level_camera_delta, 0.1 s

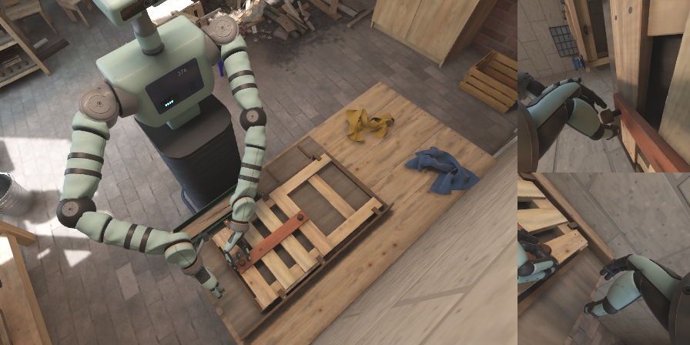R -210 962 138, 0 100 0, 62 0 -79, 56, tips 12 5 105, 20 74 106, 6 74 105. L -129 996 207, 41 61 -68, 85 0 52, 24, tips 13 -14 104, 13 -65 106, 5 -37 61. Base. Camera 1085, -6 87 49, 100 7 0

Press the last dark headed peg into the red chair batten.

R500500500500500500501t500500500i500500500m500500500 L499499501500500500501t500500500i500500500m500500501 B500500500
